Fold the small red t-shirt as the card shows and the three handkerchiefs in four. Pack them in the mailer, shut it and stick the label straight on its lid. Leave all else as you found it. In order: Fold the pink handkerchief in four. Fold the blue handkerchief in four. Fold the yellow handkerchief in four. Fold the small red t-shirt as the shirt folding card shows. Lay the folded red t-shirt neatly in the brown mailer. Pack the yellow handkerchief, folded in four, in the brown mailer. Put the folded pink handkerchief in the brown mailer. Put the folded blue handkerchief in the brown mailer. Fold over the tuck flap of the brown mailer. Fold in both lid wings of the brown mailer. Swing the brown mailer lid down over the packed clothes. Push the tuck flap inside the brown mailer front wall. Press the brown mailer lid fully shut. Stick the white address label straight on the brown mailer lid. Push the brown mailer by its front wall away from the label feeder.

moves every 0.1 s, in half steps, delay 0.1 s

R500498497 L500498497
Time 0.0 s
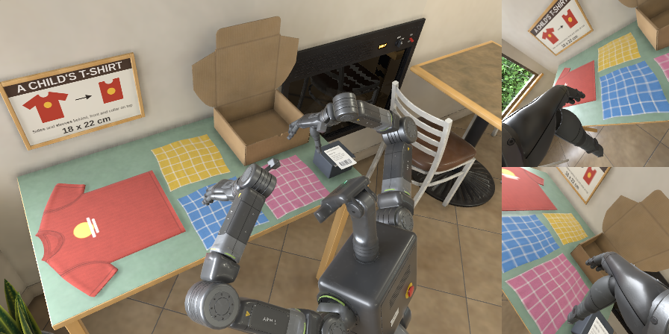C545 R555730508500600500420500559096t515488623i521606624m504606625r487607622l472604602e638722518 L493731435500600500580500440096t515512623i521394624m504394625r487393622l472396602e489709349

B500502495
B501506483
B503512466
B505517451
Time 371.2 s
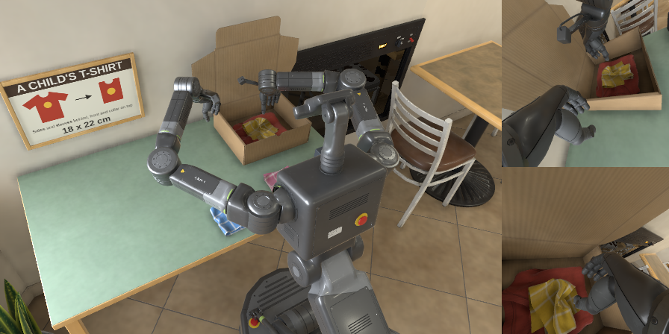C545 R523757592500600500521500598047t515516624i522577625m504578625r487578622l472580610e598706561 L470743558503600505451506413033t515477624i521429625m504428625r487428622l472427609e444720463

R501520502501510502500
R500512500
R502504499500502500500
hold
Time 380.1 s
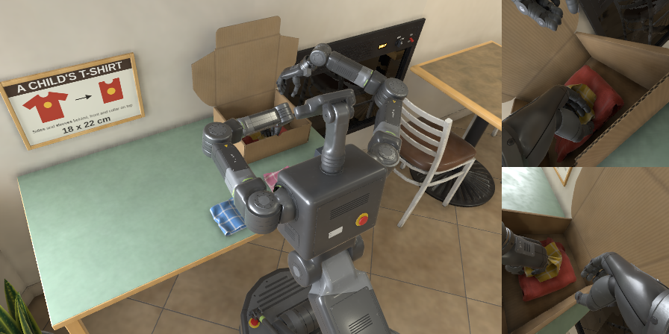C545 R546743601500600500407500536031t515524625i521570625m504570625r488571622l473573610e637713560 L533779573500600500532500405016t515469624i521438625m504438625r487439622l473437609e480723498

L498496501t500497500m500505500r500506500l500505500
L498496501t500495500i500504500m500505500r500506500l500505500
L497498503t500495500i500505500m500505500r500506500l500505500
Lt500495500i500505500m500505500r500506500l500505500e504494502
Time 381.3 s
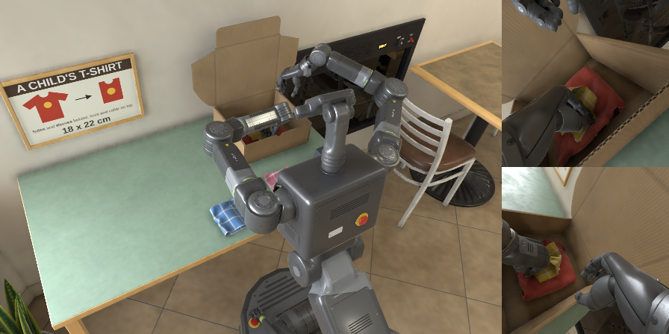C545 R546743601500600500407500536031t515524625i521570625m504570625r488571622l473573610e637712560 L533779575500600500532500405000t514459626i522450625m503451626r487453621l472451609e481722499

Lt502482493i499510496m501506497
hold
L499496498
L497490500
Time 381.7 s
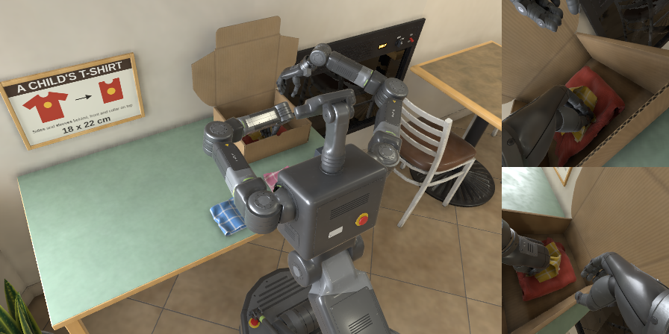C545 R546743601500600500407500536031t515524625i521570625m504570625r488571622l473573610e637712560 L533779575500600500532500405000t514455624i523451625m504452626r487453621l472451609e481722499

L496482501
L493474501
L491470502
L493470504
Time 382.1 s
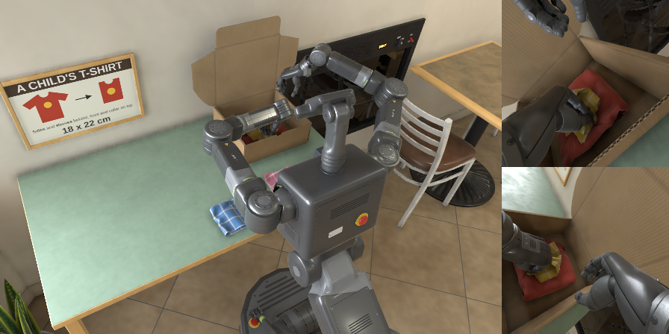C545 R546743601500600500407500536031t515524625i521570625m504570625r488571622l473573610e637712560 L532775575500600500532500405000t514455624i523451625m504453626r487453621l472451609e480720498

L494470502
L494474502
L496478501
L497486500
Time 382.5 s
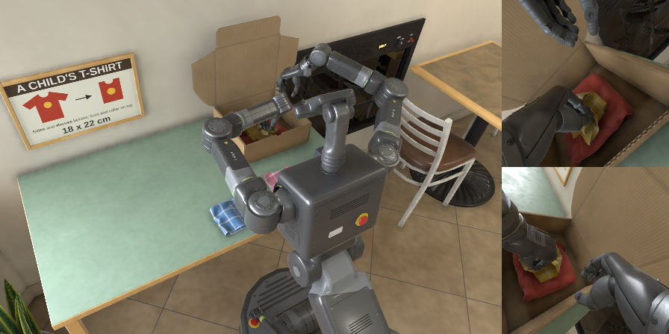C545 R546743601500600500407500536031t515524625i521570625m504570625r488571622l473573610e637712560 L531770577500600500532500405000t514455624i523451625m504453626r487453621l472451609e480718498

hold
hold
hold
L495490497500504500500
L490482498500506500500
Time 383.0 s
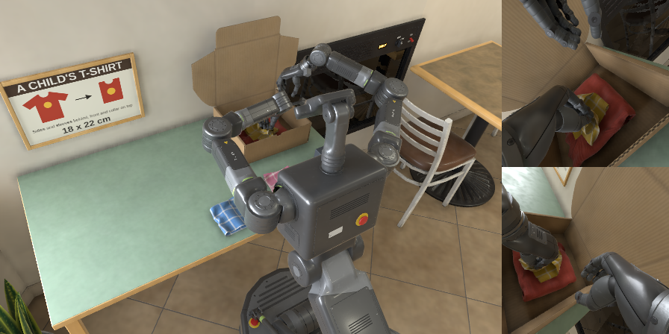C545 R546743601500600500407500536031t515524625i521570625m504570625r488571622l473573610e637712560 L530769577500600500531500405000t514455624i523451625m504453626r487453621l472451609e480718498

L487476498503508500500
L485476498503510500500
L482474497500510500500
L482472500500512500500
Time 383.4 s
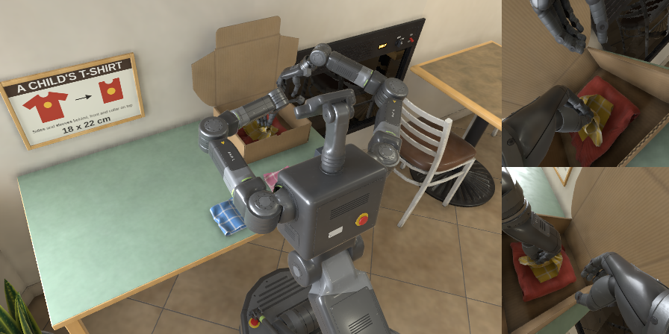C545 R546743601500600500407500536031t515524625i521570625m504570625r488571622l473573610e637712560 L527764577500600500524500403000t514455624i523451625m504453626r487453621l472451609e476716496

L482474500500512500500e486486491
L480476499500512500500
L480478499500514500500
L480478499502516499500
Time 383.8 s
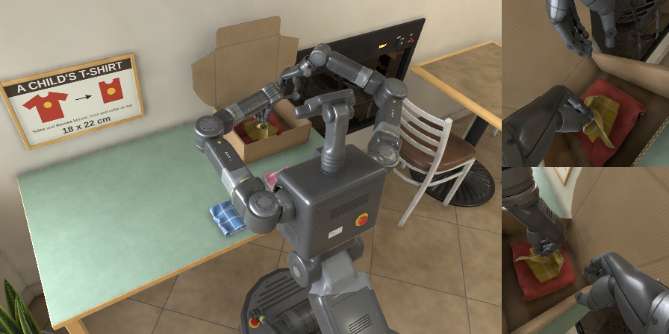C545 R546743601500600500407500536031t515524625i521570625m504570625r488571622l473573610e637713560 L523759577500600500515500401000t514455624i523451625m504454625r487453621l472451609e473713493

L480482499500516500500
L480484499500514500500
L480484499500514500500i497510496
L480484499500514500500
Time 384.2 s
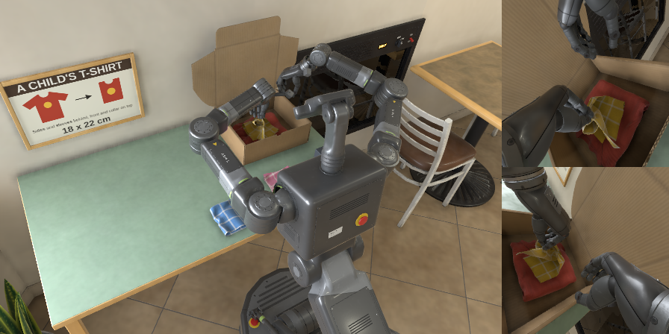C545 R546743601500600500407500536031t515524625i521570625m504570625r488571622l473573610e637713560 L519756578500600500503500400000t514455624i523450626m504454625r487453621l472451609e469713491

L482486497500514500500
L483488499502514499500
L483490499502512499500
L486492499500512500500
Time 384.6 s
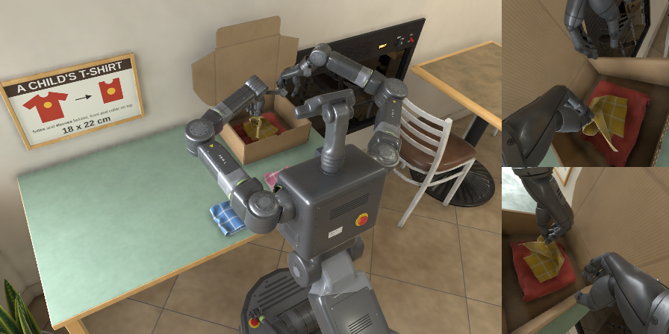C545 R546743601500600500407500536031t515524625i521570625m504570625r488571622l473573610e637713560 L515754578500600501493501400000t514455624i522450626m504454625r487453621l472451609e467714489

L490494498500512500500
L490494498500510500500
L489496496500508500500
L490496498500506500500
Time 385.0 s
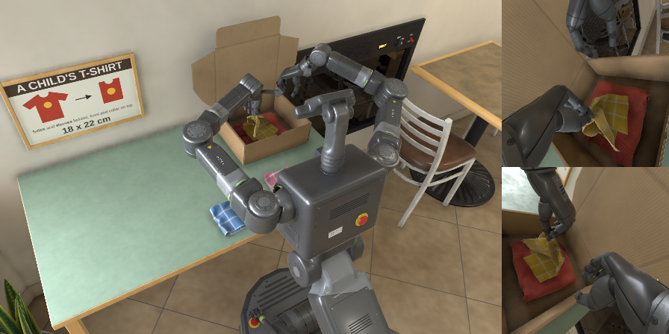C545 R546743601500600500407500536031t515524625i521570625m504570625r488571622l473573610e637713560 L513753578500600500486500401000t514455624i522450626m504454625r487453621l472451609e466715488

L493498498500504500500
hold
L500498497
hold
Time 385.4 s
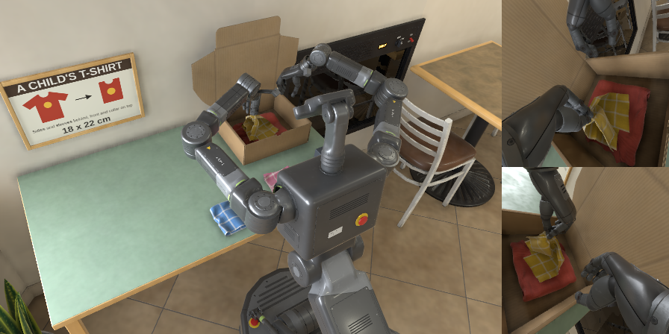C545 R546743601500600500407500536031t515524625i521570625m504570625r488571622l473573610e637713560 L512753578500600500484500401000t514455624i522450626m504454625r487453621l472451609e465715488

hold
hold
hold
hold
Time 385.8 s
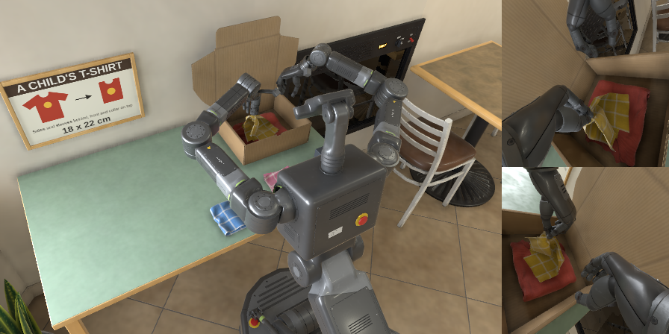C545 R546743601500600500407500536031t515524625i521570625m504570625r488571622l473573610e637713560 L512753578500600500484500401000t514455624i522450626m504454625r487453621l472451609e465715488

hold
hold
hold
R495504488500496500500
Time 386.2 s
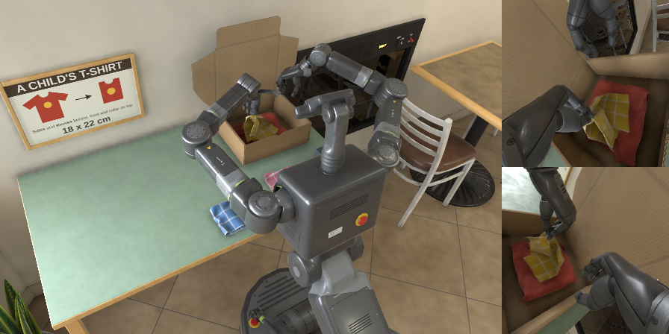C545 R546743601500600500407500536031t515524625i521570625m504570625r488571622l473573610e637713560 L512753578500600500484500401000t514455624i522450626m504454625r487453621l472451609e465715488

R490512479501494502500i500501500m500501500
R485518473501492502500
R485522471501492502500t500499500l500501500e498504501
R484526469501490502500
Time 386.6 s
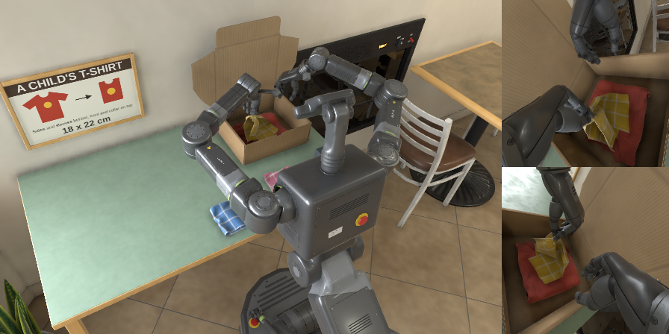C545 R544747596499600500405499531032t515523625i521571625m504571625r488571622l473573610e638714560 L512753578500600500484500401000t514455624i522450626m504454625r487453621l472451609e465715488

R484528469501490502500r500501500
R484534469501490502500
R484538469501488502500t500499500i500501500m500501500
R485540471500488503500
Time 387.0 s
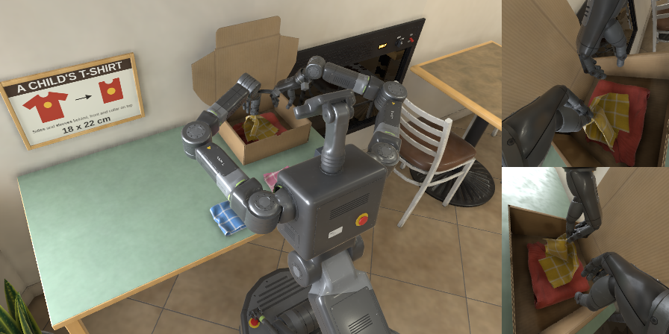C545 R540755590498600501403497524033t515523625i521571625m504571625r487572622l473574610e638717560 L512753578500600500484500401000t514455624i522450626m504454625r487453621l472451609e465715488

R486544472500488503500t500499500i500501500r500501500l500501500
R489544475501490502500
R489544478501490502500t500499500i500501500m500501500l500501500
R491544481500492503500e498516501
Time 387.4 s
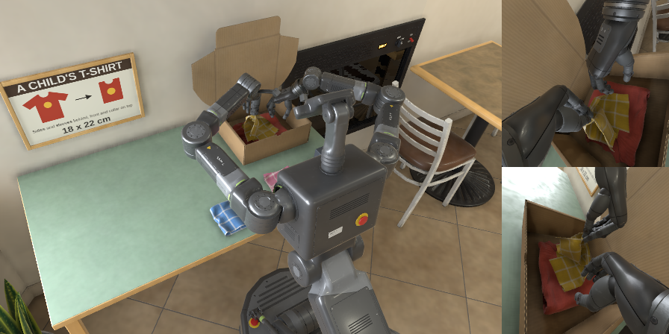C545 R538765586496600501401496515035t515522625i521572625m504572625r487573622l473574610e638722560 L512753578500600500484500401000t514455624i522450626m504454625r487453621l472451609e465715488

R494544487500494503500
R495540491500496500500
R495536494500498500500
R497530497
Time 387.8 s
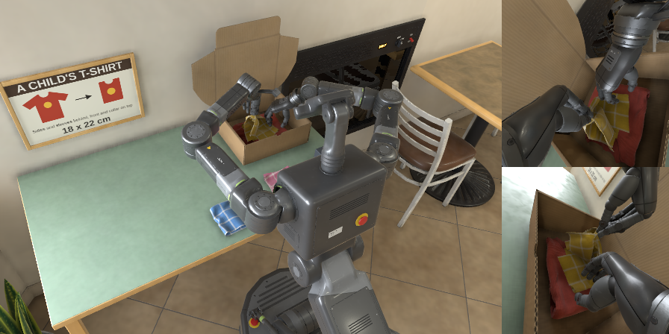C545 R536774584495600501401495512036t515521625i521572625m504573625r487573622l473575610e637725561 L512753578500600500484500401000t514455624i522450626m504454625r487453621l472451609e465715488

R500524497
R500514497
hold
hold
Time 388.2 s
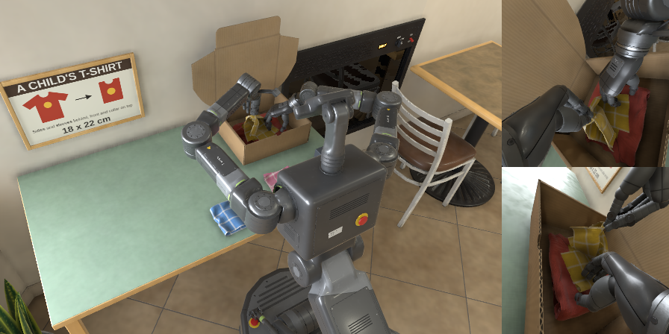C545 R536778584495600501401495512036t515521625i521572625m504573625r487573622l473575610e637727561 L512753578500600500484500401000t514455624i522450626m504454625r487453621l472451609e465715488

hold
R500500500
R501502504
R500504506
R500504506
hold
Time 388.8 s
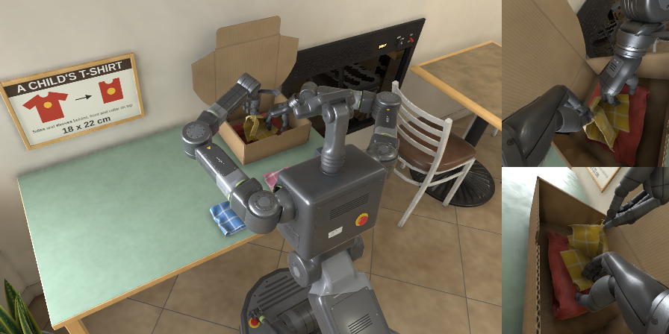C545 R536779585495600501401495512036t515521625i521572625m504573625r487573622l473575610e637728561 L512753578500600500484500401000t514455624i522450626m504454625r487453621l472451609e465715488

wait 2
R499496498t500501500r500499500
Rt500502500r500495500l500496500
R496498498t500506499i500497500m500499500l500495500
R495498497t500503500i500498500m500498500r500498500l500499500
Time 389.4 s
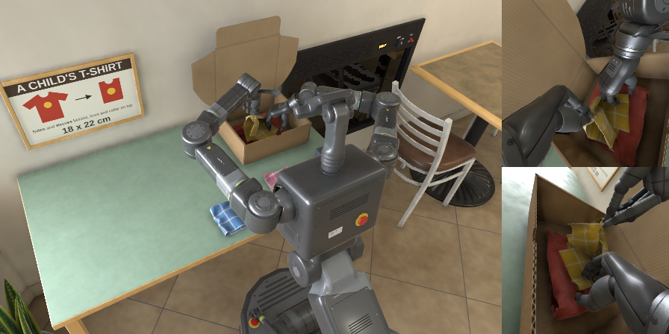C545 R536779586495600501401495512035t515523625i521572625m504573625r487570622l472572610e637728561 L512753578500600500484500401000t514455624i522450626m504454625r487453621l472451609e465715488

R495498497t500505500i500493500m500493500r500494500l500496500
R496496498i500495500m500490500l500495500
R496496498t500506500i500493500m500494500r500494500
R494496500i500495500m500495500r500494500l500494500
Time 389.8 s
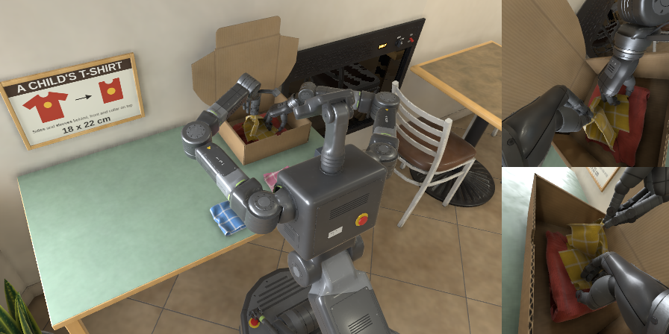C545 R535779586495600501401495512022t515528624i521566625m504564625r487564622l472567610e636728561 L512753578500600500484500401000t514455624i522450626m504454625r487453621l472451609e465715488

R493498498t500504500i500495500m500495500r500494500l500494500
Rt500504500i500495500r500494499l500494500
R496498498t500504500i500495500m500495500r500494499l500494500
R496496498t500505500i500495500m500495500r500494500l500494500
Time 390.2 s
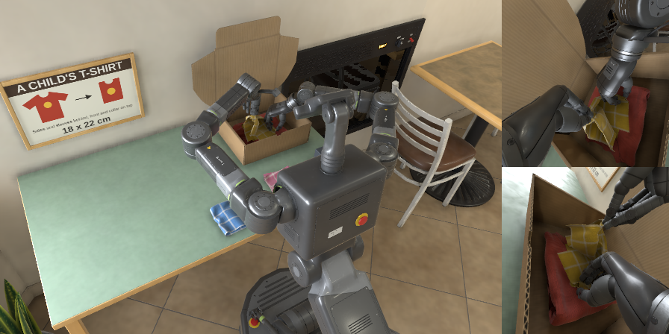C545 R534779586495600501401495512011t515533624i521559626m504559625r487556622l472560610e635728561 L512753578500600500484500401000t514455624i522450626m504454625r487453621l472451609e465715488

Rt500505500i500494500m500495500l500494500
R497496497t500505500i500494500m500495500r500495500l501494499
Rt500505500i500494500m500495500r500495500l501494499
Rt500505500i500494499m500495500
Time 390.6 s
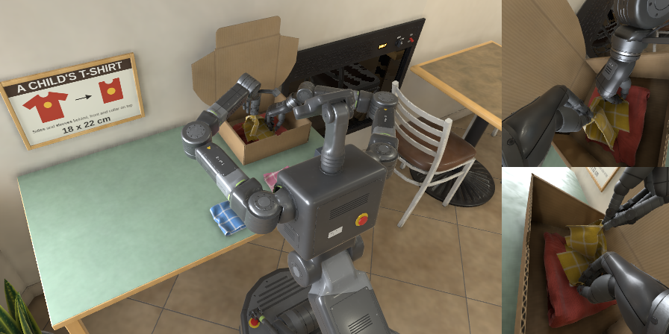C545 R534779586495600501401495512000t515538625i521553626m504553626r487550622l472552609e634728561 L512753578500600500484500401000t514455624i522450626m504454625r487453621l472451609e465715488

Rt500507499i500494498m500494499
Ri500496499m500498499
Rt501512496i499493498m500497498
Rt501518493i499490496m500496497
Rt502521492i498488495m500494497
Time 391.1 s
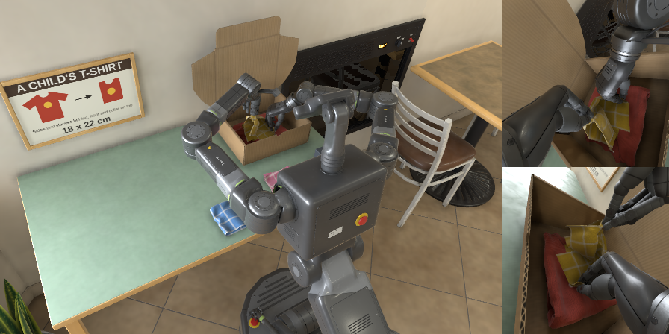C545 R534779586495600501401495512000t515539625i522551626m504550625r487547622l473549609e634728561 L512753578500600500484500401000t514455624i522450626m504454625r487453621l472451609e465715488

hold
hold
R500490497
R502480499
R502470499
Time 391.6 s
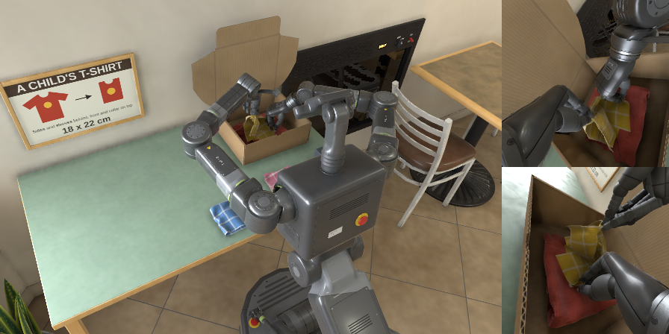C545 R534777586495600501401495512000t514540625i520552626m503550625r487547622l473549609e635727561 L512753578500600500484500401000t514455624i522450626m504454625r487453621l472451609e465715488

R502468499
R503470500e500482500
R503474500
hold
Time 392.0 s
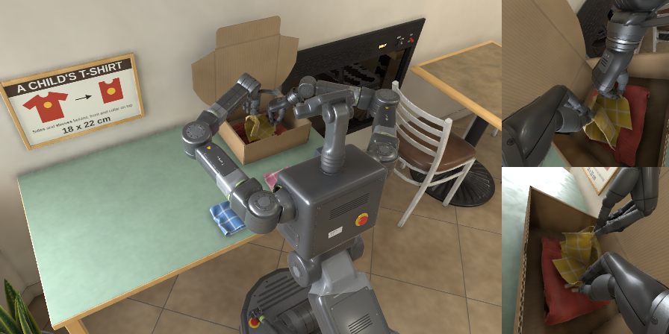C545 R535772586495600501401495512000t514540625i520552626m503550625r487547622l473549609e635724561 L512753578500600500484500401000t514455624i522450626m504454625r487453621l472451609e465715488

R500494497
hold
hold
hold
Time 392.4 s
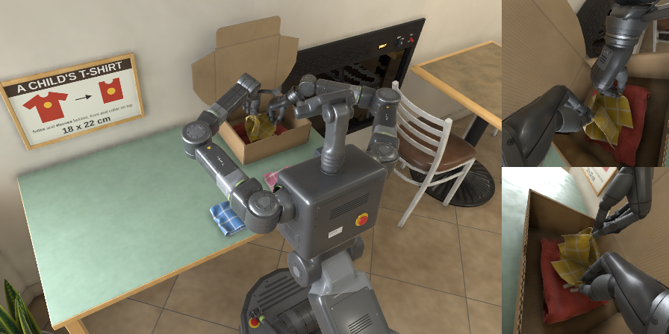C545 R535771586495600501401495512000t514540625i520552626m503550625r487547622l473549609e635724561 L512753578500600500484500401000t514455624i522450626m504454625r487453621l472451609e465715488

L500496497
R499490498500498500500 L499492496
R500480500500496500500 L499486496
R503474500502496499500 L499484496
R504474502502496499500 L496482495
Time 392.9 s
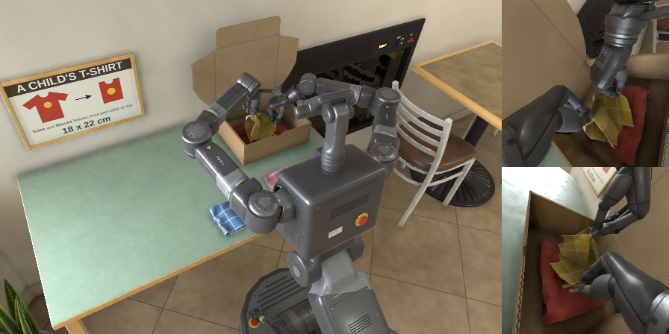C545 R535769587495600501401495511000t514540625i520552626m503550625r487547622l473549609e635723561 L512752578500600500484500401000t514455624i522450626m504454625r487453621l472451609e465714488

R503472503500494500500 L496480495
R503468503499494498500 L495478494
R503466500500494500500 L495476494
R503464500500492500500 L493476492e499484496
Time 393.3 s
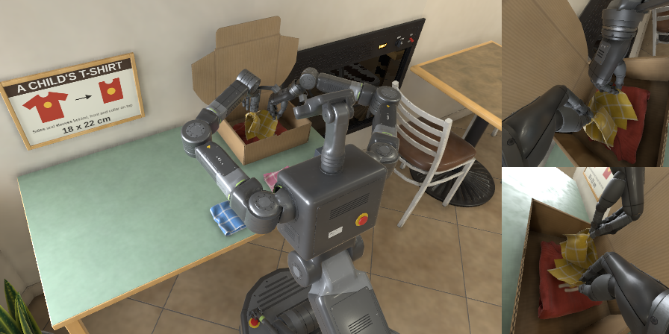C545 R536763588496600500400496507000t514540625i520552626m503550625r487547622l473549609e634722561 L512748577500600500484500401000t514455624i522450626m504454625r487453621l472451609e465712487

R503462500500492497500 L493474492
R501458502500492497500 L493472492
R500456500500492500500 L492470491
R502458499500492500500 L491470489
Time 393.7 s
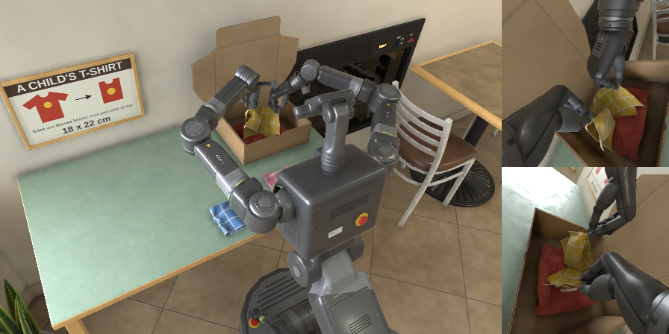C545 R536755589496600500400496501000t513540625i520552626m503550625r487547622l473549609e633719562 L510743576500600500484500401000t514455624i522450626m504454625r487453621l472451609e465709486

R502454499502492499500 L491466489
R500452497500490497500e483476502 L491464489
R499448496499490498500 L490464488500498500500
R499444496502488499500 L488462486500496500500
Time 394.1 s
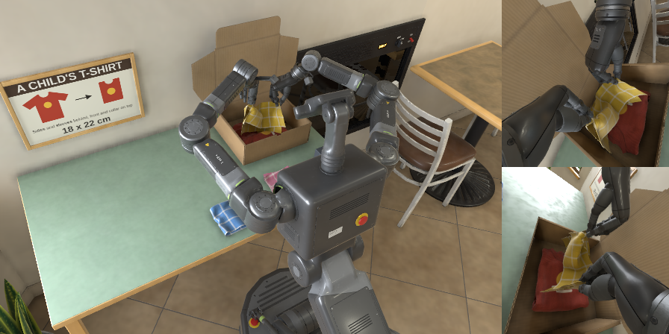C545 R537746589497600500400497494000t513540625i520552626m503550625r487547622l473549609e630715562 L509736575500600500484500401000t514455624i522450626m504454625r487453621l472451609e464706485

R498442494502488499500 L487458485500496500500
R496440493500488497500 L487456485500496500500
R496440493500488497500 L484456482500496500500
R498440491500488497500 L484456479500494500500e497474487
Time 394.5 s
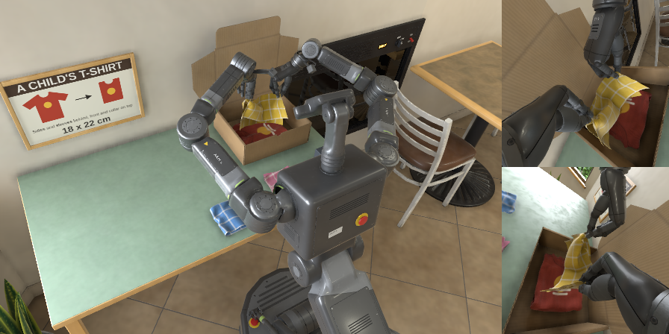C545 R536733588498600500401498485000t513540625i520552626m503550625r487547622l473549609e625710562 L506727572500600500487500401000t514455624i522450626m504454625r487453621l472451609e463702483

R496446490500488497500 L484460479e497476487
R495448488502488499500 L483460480500496500500
R494452490502488499500 L482464479500494500500
R495464491500490497500 L480472477500494500500
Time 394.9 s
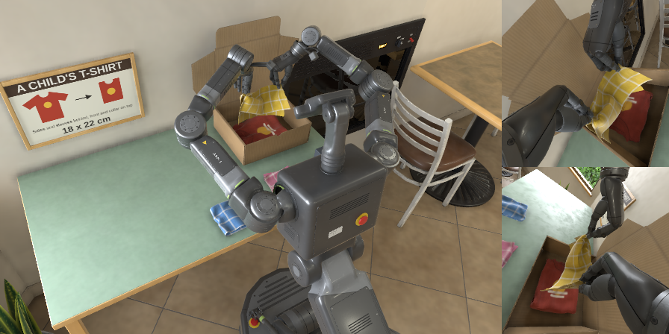C545 R536722586499600500403500476000t513540625i520552626m503550625r487547622l473549609e620704561 L502719568500600500491500400000t514455624i522450626m504454625r487453621l472451609e462697480

R492468488499492498500 L479476476500494500500
R490470485500494500500 L475478474500492500500
R484472482 L476478473500490500500
R482474479500496500500e480482496 L475480471500490500500
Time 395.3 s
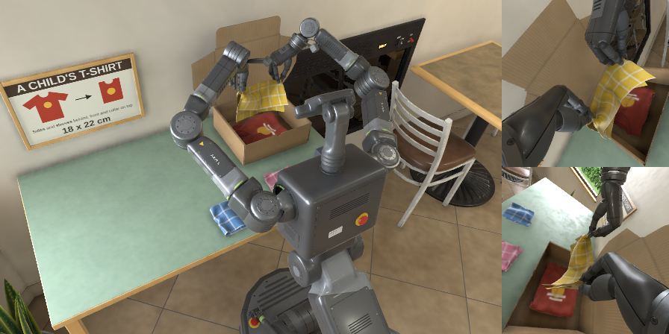C545 R534716584500600500404500470000t513540625i520552626m503550626r487547622l473549609e615701561 L497714564500600500497500400000t514455624i522450626m504454625r487453621l472451609e459695475

R479478476500496500500e481482493 L474484473500492500500
R479482476500496500500 L472486471500492500500
R477484477500496500500 L472488471500492500500e486492478
R477484477500496500500 L475486474500492500500
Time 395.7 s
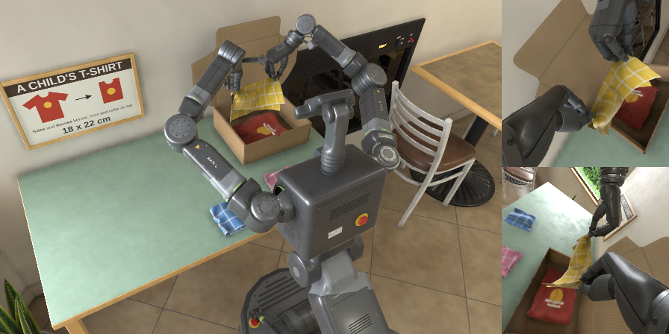C545 R529712580500600500405500468000t513540625i520552626m503550626r487547622l473549609e611698560 L492711558500600500503500400000t514455624i522450626m504454625r487453621l472451609e456694470

R480488477500496500500 L478490474500494500500
R482490479 L478492474500494500500
R481492482500498500500 L479492476500494500500
R484492482501498502500 L483494480498494501500
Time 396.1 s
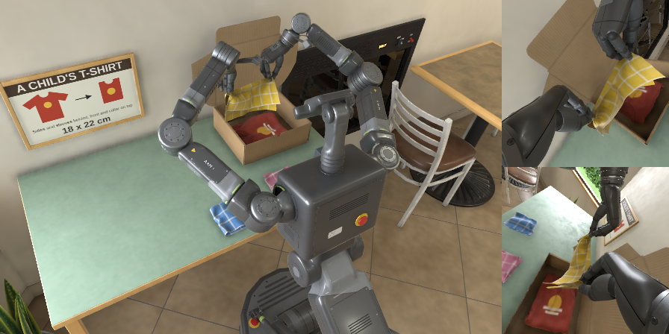C545 R525710576500600500406500466000t513540625i520552626m503550626r487547622l473549609e608697559 L487710553500600500508500400000t514455624i522450626m504454625r487453621l472451609e452694465

R492494488 L490496488
R499496496 L498498494500500500500
R502498499500500500500
L502498499
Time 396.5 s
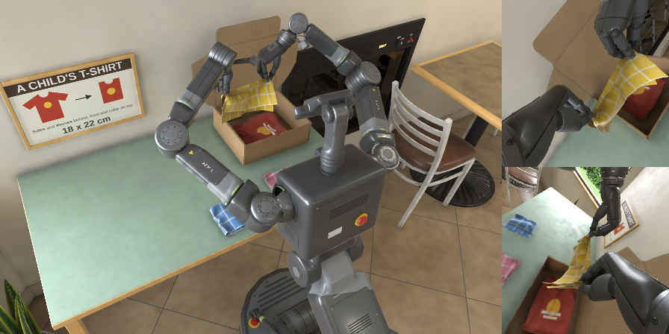C545 R523709574500600500406500465000t513540625i520552626m503550626r487547622l473549609e607697559 L485709551500600500510500400000t514455624i522450626m504454625r487453621l472451609e452694464

hold
hold
hold
hold
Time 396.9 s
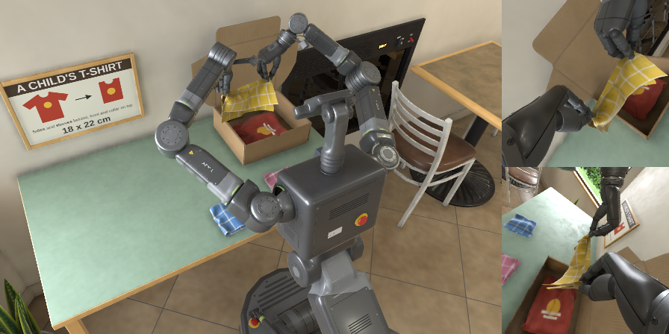C545 R523709574500600500406500465000t513540625i520552626m503550626r487547622l473549609e607697559 L485709551500600500510500400000t514455624i522450626m504454625r487453621l472451609e452694464

L503498500
R502498499
hold
L502498496
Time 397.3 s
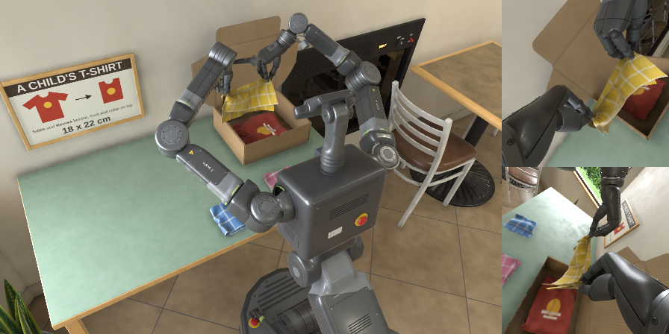C545 R523709574500600500406500465000t513540625i520552626m503550626r487547622l473549609e607697559 L485709551500600500510500400000t514455624i522450626m504454625r487453621l472451609e452694465

hold
hold
hold
hold
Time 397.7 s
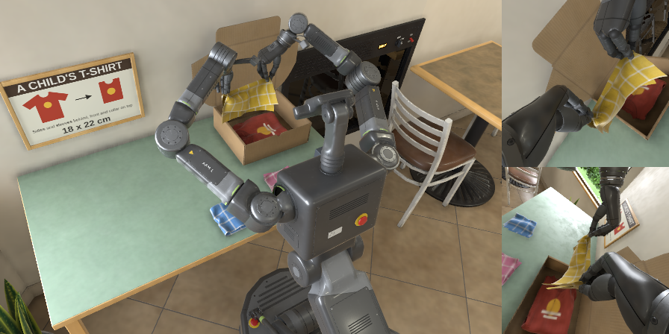C545 R523709574500600500406500465000t513540625i520552626m503550626r487547622l473549609e607697559 L485709551500600500510500400000t514455624i522450626m504454625r487453621l472451609e452694464

hold
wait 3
B500503500
B499511500
B499522500
